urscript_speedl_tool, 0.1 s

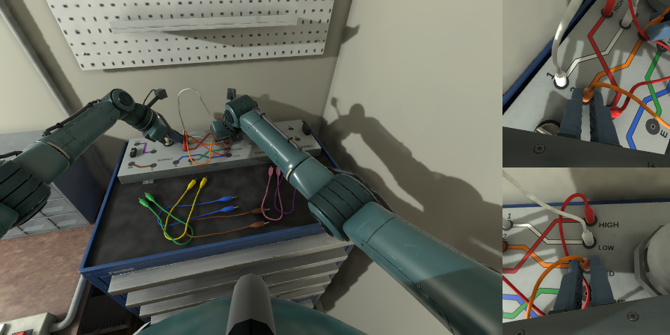R -80 407 578, -27 77 58, 90 0 43, 11. L -223 414 578, 53 77 36, 55 1 -83, 10. Base. Head 0 43. Camera 1427, 0 68 73, 100 0 0

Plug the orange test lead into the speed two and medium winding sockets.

speedl(in_tool([-0.028, -0.005, 0.024, 0.00, 0.00, 0.00]), a=5) # right
rq_move(255) # right
speedl(in_tool([0.017, -0.001, -0.024, -0.02, 0.06, -0.03]), a=5) # left
rq_move(254) # left
set_base([0.000, 0.000, 0.00])
set_head([0.00, 0.00])
